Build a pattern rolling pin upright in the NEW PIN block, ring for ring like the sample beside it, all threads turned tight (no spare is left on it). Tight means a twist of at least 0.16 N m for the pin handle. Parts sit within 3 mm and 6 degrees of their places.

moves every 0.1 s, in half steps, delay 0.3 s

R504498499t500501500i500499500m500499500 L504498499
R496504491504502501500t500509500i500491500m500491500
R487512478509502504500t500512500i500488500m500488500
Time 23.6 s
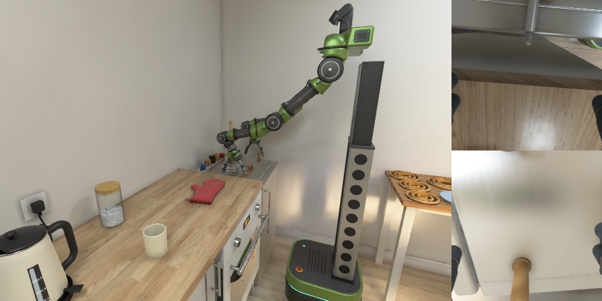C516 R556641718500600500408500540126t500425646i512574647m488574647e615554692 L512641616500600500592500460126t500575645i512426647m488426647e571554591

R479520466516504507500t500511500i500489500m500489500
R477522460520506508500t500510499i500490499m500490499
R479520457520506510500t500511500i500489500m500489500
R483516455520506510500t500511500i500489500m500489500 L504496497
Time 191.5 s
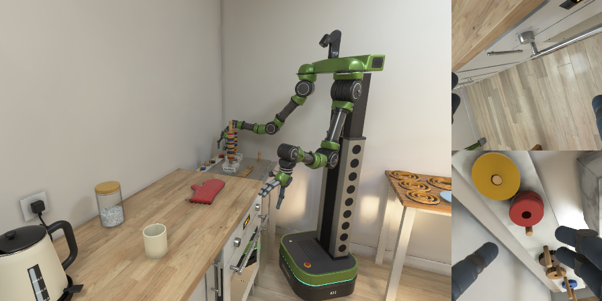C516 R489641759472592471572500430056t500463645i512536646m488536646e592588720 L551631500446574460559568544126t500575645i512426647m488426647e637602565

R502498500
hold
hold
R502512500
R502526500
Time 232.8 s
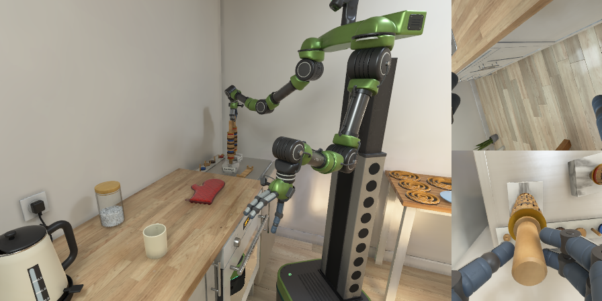C516 R516574737499600499461499408023t500480644i512521646m488519646e567542660 L528603413446574459559568544126t500575645i512426647m488426647e614574477

R506510499500520502500t500519491i500487494m500487494
R505510497500582500500t500515494i500489496m500489496
R505508497498624500500i500489496m500489496
R504510497500642498500t500515495i500487496m500487496
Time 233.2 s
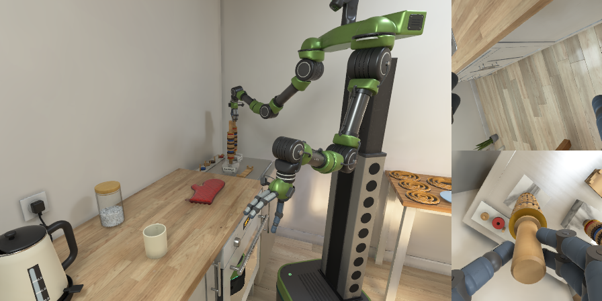C516 R516574737500600500531500405019t500481645i512518647m488516646e574548658 L528603413446574459559568544126t500575645i512426647m488426647e614574477

R506510499500646498500t500516494m500487495
R506512499500648498500
R508512498500648498500
R508510498499640496500t500512496i500490497m500490497
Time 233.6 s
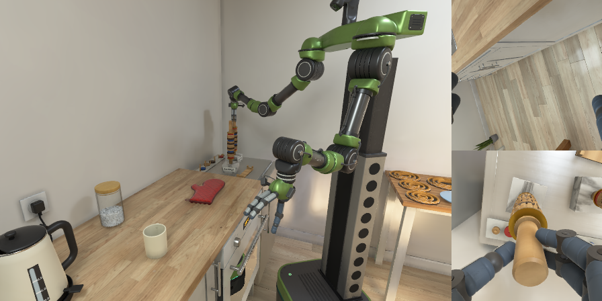C516 R516574737499600499479499402016t500483644i512517646m488516646e569544659 L528603413446574460559568544126t500575645i512426647m488426647e614574477

R508506498499606496500t500504499i500497499m500497499
R508500498501566496500t500499500i500501500m500501500
R507500496t500498500i500502500m500502500
Rt500498500i500503500m500502500
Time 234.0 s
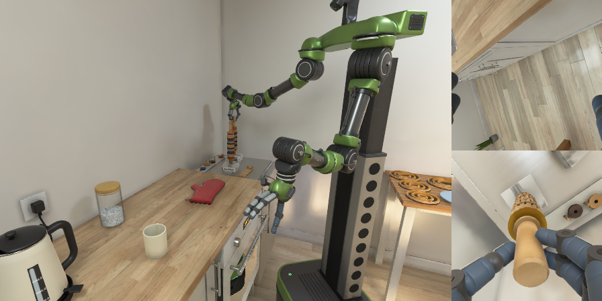C516 R516575737498600500420498441016t500483644i512517646m488516645e561528666 L528603413446574460559568544126t500575645i512426647m488426647e614574477

R505494497500504498500i500502500
R505494497m500501500
hold
hold
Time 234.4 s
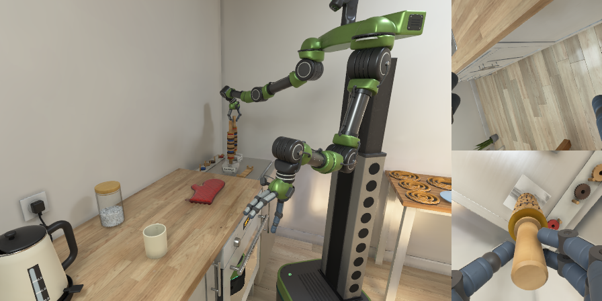C516 R516575737499600500403500475021t500481644i512519646m488518646e559521669 L528603413446574459559568544126t500575645i512426647m488426647e614574477

hold
hold
R502496498500454500500
R502494498500408500500
